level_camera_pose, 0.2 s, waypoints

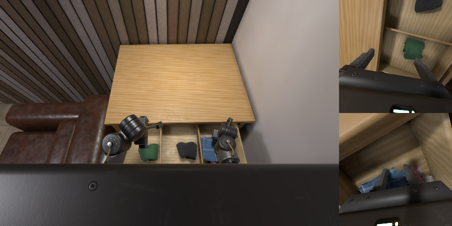R 305 862 292, 15 96 22, 97 -10 -24, 43. L -113 687 254, 7 96 27, 2 26 -96, 110. Base. Head 0 62. Camera 1578, 0 88 47, 100 0 0
R576716323515596522597490476043 L472672314507596527502526404110 B500500500 E500500

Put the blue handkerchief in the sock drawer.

R576716323516596522596490476043
